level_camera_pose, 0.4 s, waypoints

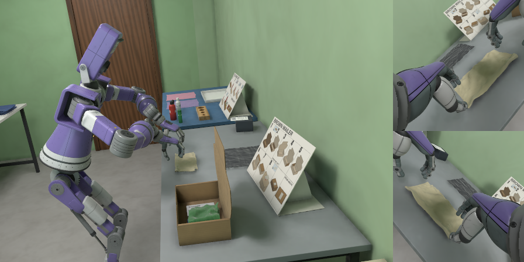R -180 694 1652, 9 100 2, 93 -9 37, 48, tips 15 16 124, 21 78 126, 4 78 125, -13 79 121. L -186 696 1846, 9 100 -1, -98 9 20, 48, tips 15 -16 124, 21 -78 125, 4 -79 125, -12 -79 122. Base. Camera 779, -3 33 95, 100 9 0
R455674663509600502593491537048t500500500i500500500m500500500r500500500 L453674712509600499402509520048t500500500i500500500m500500500r500500500 B500500500

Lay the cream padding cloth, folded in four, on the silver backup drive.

R457670662500600500566500576048 L464671714500600500422500563048
